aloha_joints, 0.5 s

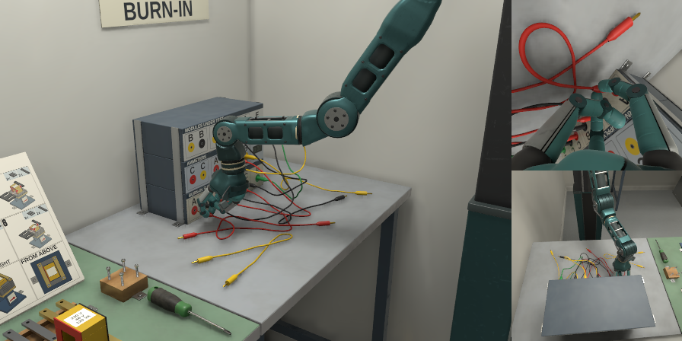R joints -20 24 61 2 -93 19, 549 151 887, 54 1 -84, 84 2 54, 19, tips 0 29 106, 10 6 150, -11 6 150. Torso joints 836. Base. Camera -256 1079 1441, 55 -77 -34, -82 -58 -1
[-0.355, 0.424, 1.073, 0.039, -1.616, 0.326, 0.13, 0.000, 0.029, 0.106, 0.010, 0.006, 0.150, -0.011, 0.006, 0.150, 0.836, 0.000, 0.000, 0.000]

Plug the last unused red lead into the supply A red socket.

[-0.353, 0.465, 1.009, 0.048, -1.614, 0.353, 0.13, 0.000, 0.030, 0.106, -0.011, -0.006, 0.134, 0.010, -0.006, 0.135, 0.836, 0.000, 0.000, 0.000]
